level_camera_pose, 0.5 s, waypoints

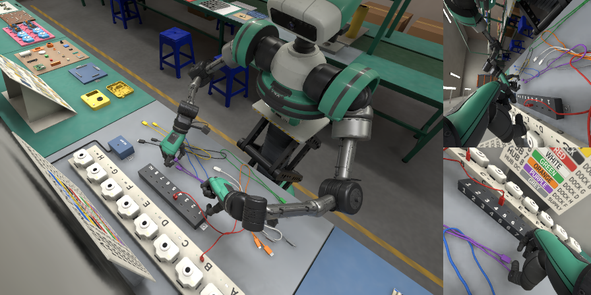R -139 759 594, 1 100 0, -60 1 -80, 11, tips 17 28 107, 18 65 108, 6 43 74, -10 40 66, -22 39 60. L -9 640 358, -63 78 4, -1 5 -100, 14, tips 17 -27 107, 17 -67 108, 6 -43 74, -10 -40 66, -21 -39 59. Base. Camera 796, 4 74 67, 100 -6 0
R465690399501600500440501420011t500500500i500500500m500500500r500500500l500500500 L498660339437578504499505400014t500500500i500500500m500500500r500500500l500500500 B500500500

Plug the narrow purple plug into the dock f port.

Ri500501500l501500499 L499658347432573511486502401013t500500499
